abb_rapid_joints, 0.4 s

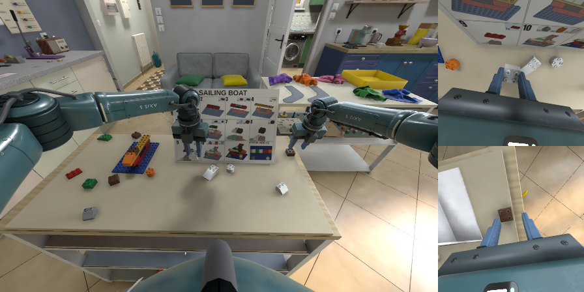R joints 91 40 -107 59 -85 64 -161, 631 -335 67, 22 2 -97, 2 -100 -1, 45. L joints 94 20 -101 74 -83 82 42, 540 92 112, -1 -1 -100, -19 -98 1, 30. Torso joints 345. Base. Head 0 40. Camera 114 0 503, 76 0 -64, 0 -100 0
T_ROB_R: MoveAbsJ [90.7,39.7,-106.8,59.2,-84.5,63.7,-161.2], vmax, fine, tool0;
T_ROB_R: g_MoveTo 45.1;
T_ROB_L: MoveAbsJ [94.3,20.3,-100.9,74.1,-83.0,82.1,41.9], vmax, fine, tool0;
T_ROB_L: g_MoveTo 30.1;
Set_torso [345.5];
Set_base [0.0,0.0,0.0];
Set_head [0.0,40.1];

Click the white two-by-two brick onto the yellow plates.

T_ROB_L: MoveAbsJ [95.6,28.3,-100.1,68.5,-82.1,85.0,30.7], vmax, fine, tool0;
T_ROB_L: g_MoveTo 0.4;
Set_base [-0.1,0.0,0.0];
Set_head [-0.1,40.2];
